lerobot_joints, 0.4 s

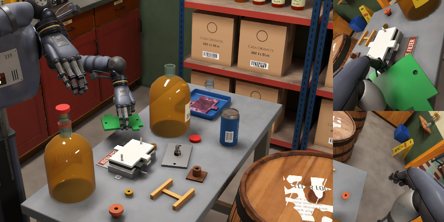R joints 116 13 -80 96 -100 98 -99, 494 34 459, 0 0 -100, 100 0 0, 96, tips 15 -12 123, 21 106 124, 4 106 125, -13 107 122, -28 104 102. L joints -52 21 51 134 75 -71 -45, 222 399 85, 2 0 -100, -89 45 -2, 92, tips 15 7 124, 24 -99 125, 6 -100 125, -10 -41 58, -21 -40 53. Torso joints 818. Camera 1517 -562 987, -65 60 -47, 68 73 0
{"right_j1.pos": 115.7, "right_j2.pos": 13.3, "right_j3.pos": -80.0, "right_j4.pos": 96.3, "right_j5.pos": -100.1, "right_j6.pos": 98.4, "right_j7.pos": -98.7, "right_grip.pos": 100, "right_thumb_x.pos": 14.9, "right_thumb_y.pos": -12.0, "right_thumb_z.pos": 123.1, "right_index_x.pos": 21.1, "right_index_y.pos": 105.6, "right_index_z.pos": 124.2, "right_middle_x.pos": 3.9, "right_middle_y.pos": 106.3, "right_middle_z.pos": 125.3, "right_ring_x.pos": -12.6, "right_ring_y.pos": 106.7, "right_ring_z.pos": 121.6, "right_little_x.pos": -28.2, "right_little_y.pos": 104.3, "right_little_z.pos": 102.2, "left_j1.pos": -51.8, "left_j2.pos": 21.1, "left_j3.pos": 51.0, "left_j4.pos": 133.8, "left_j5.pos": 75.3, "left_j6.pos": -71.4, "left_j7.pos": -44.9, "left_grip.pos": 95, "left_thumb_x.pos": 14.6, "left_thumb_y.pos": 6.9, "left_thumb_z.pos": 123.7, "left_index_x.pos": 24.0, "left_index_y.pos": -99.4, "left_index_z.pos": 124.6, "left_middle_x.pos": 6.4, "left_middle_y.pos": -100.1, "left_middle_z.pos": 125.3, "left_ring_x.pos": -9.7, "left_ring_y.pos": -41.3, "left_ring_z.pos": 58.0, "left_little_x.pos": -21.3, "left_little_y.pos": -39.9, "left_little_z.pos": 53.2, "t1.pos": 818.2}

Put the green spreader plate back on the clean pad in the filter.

{"right_j1.pos": 115.8, "right_j2.pos": 13.3, "right_j3.pos": -80.0, "right_j4.pos": 96.1, "right_j5.pos": -100.1, "right_j6.pos": 98.4, "right_j7.pos": -98.9, "right_grip.pos": 100, "right_thumb_x.pos": 14.9, "right_thumb_y.pos": -12.0, "right_thumb_z.pos": 123.1, "right_index_x.pos": 21.1, "right_index_y.pos": 105.6, "right_index_z.pos": 124.2, "right_middle_x.pos": 3.9, "right_middle_y.pos": 106.3, "right_middle_z.pos": 125.3, "right_ring_x.pos": -12.6, "right_ring_y.pos": 106.7, "right_ring_z.pos": 121.6, "right_little_x.pos": -28.2, "right_little_y.pos": 104.3, "right_little_z.pos": 102.2, "left_j1.pos": -43.2, "left_j2.pos": 29.2, "left_j3.pos": 50.8, "left_j4.pos": 139.9, "left_j5.pos": 65.6, "left_j6.pos": -76.2, "left_j7.pos": -17.1, "left_grip.pos": 80, "left_thumb_x.pos": 15.7, "left_thumb_y.pos": -8.3, "left_thumb_z.pos": 125.6, "left_index_x.pos": 23.4, "left_index_y.pos": -90.1, "left_index_z.pos": 126.0, "left_middle_x.pos": 6.3, "left_middle_y.pos": -94.9, "left_middle_z.pos": 125.7, "left_ring_x.pos": -9.8, "left_ring_y.pos": -41.9, "left_ring_z.pos": 56.7, "left_little_x.pos": -21.3, "left_little_y.pos": -40.9, "left_little_z.pos": 51.6, "t1.pos": 817.3}
